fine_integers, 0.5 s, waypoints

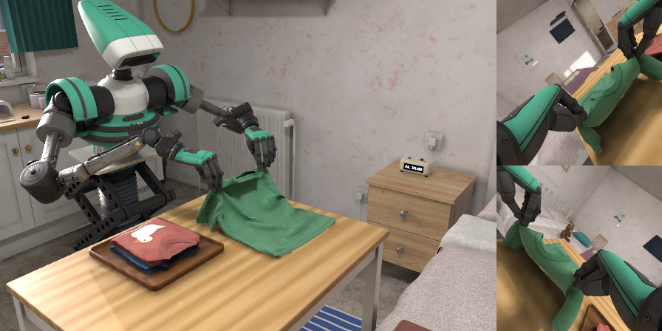R 599 -81 124, 37 18 -91, 82 39 41, 0, tips 15 42 125, 22 54 127, 4 51 126, -13 47 122, -28 49 109. L 597 124 125, 37 -18 -91, -83 38 -41, 0, tips 12 -44 123, 21 -48 125, 5 -52 127, -13 -47 122, -28 -49 109. Base. Camera 1447 -928 604, -61 72 -33, 76 65 -2
59929,-8148,12435,15328,24286,5278,0,1522,4154,12518,2171,5405,12668,390,5063,12625,-1279,4728,12203,-2799,4866,10873,59728,12405,12477,-15545,24232,-5250,0,1248,-4437,12347,2147,-4837,12505,519,-5161,12698,-1268,-4699,12179,-2752,-4873,10912,0,0,0

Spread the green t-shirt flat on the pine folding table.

59932,-8094,11850,15159,24092,5414,0,2116,8605,9780,1846,2627,11252,469,3671,11811,-1277,4803,12199,-2787,4854,10868,59705,12375,11893,-15367,24024,-5406,0,2150,-8376,9834,1820,-2485,11270,489,-3598,11785,-1265,-4745,12175,-2746,-4870,10912,-46,-1,-1
